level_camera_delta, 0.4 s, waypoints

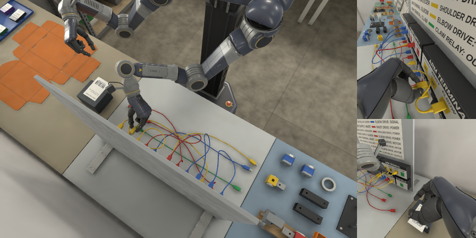R -396 785 641, 53 79 -32, -31 -17 -93, 12, tips 15 28 124, 15 66 126, 6 44 74, -10 40 66, -22 39 59. L -200 875 325, -34 80 -50, -84 -1 55, 4, tips 15 -34 124, 16 -59 126, 7 -45 63, -10 -43 56, -22 -42 51. Base. Camera 1056, -2 92 38, 100 3 0

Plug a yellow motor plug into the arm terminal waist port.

R500500500500500500499t500500500i499500500m500500500r500500500l500500499 L498501498500500500496t503482494i503518493m500500500r500500500l501501500 B500500500
